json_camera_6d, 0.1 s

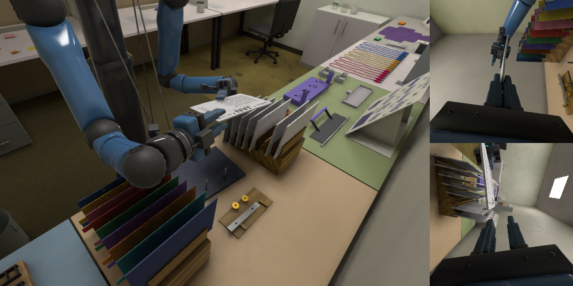R 11 -58 554, 61 -45 65, -16 -88 -45, 26. L 19 -141 753, -18 44 -88, 8 90 44, 8. Base. Camera 656, 5 -73 -68
{"right": {"position": [0.011, -0.058, 0.554], "rotation": [-0.775, -0.171, 0.609, -0.161, -0.877, -0.452], "gripper": 0.026}, "left": {"position": [0.019, -0.141, 0.753], "rotation": [-0.980, -0.009, 0.197, 0.080, 0.896, 0.437], "gripper": 0.008}, "base": [0.000, 0.000, 0.000]}

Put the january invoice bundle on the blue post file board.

{"right": {"position": [0.011, -0.057, 0.556], "rotation": [-0.772, -0.189, 0.606, -0.133, -0.885, -0.445], "gripper": 0.026}, "left": {"position": [-0.011, -0.131, 0.754], "rotation": [-0.986, -0.079, 0.145, 0.015, 0.831, 0.556], "gripper": 0.000}, "base": [0.000, 0.000, 0.000]}
